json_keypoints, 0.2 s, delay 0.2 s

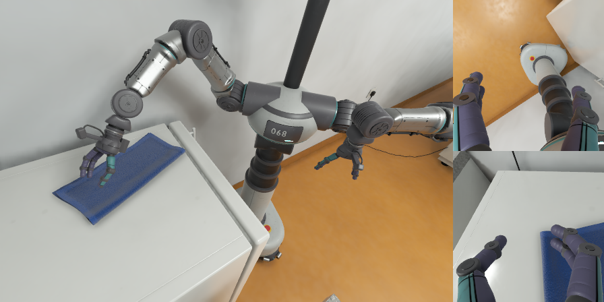R 433 -405 139, 74 -17 -65, -37 -91 -19, 44, tips 0 -28 96, 8 27 97, -8 27 97. L 225 150 105, 0 0 -100, 0 -100 0, 83, tips 0 50 96, 8 -49 97, -8 -49 97. Camera 674 -106 537, -71 -8 -70, -20 98 9
{"right": {"points": [343.8, -384.8, 216.4, 445.0, -376.2, 144.9, 421.4, -434.1, 132.9], "thumb": [0.0, -27.7, 96.1], "index": [7.6, 27.3, 96.8], "middle": [-7.6, 27.2, 96.7]}, "left": {"points": [225.3, 149.6, 225.4, 225.3, 98.1, 105.4, 225.3, 201.3, 105.4], "thumb": [0.0, 50.0, 96.0], "index": [7.6, -49.3, 96.7], "middle": [-7.6, -49.3, 96.7]}}

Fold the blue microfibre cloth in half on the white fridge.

{"done": true}
